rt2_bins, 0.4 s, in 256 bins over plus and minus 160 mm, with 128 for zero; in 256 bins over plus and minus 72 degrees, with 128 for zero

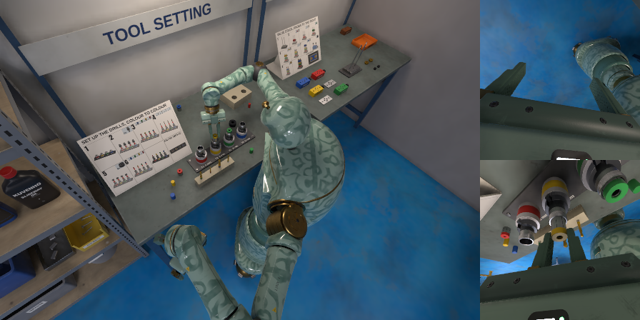R 370 -241 149, -15 41 -90, -94 -34 0, 25. L 353 354 242, 0 0 -100, -42 -91 0, 110. Base. Camera 242 508 1069, -1 -56 -83, -99 -9 7

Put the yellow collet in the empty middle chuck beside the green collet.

0 128 128 120 128 128 128 255 128 128 128 128 128 128 0 128 128 128
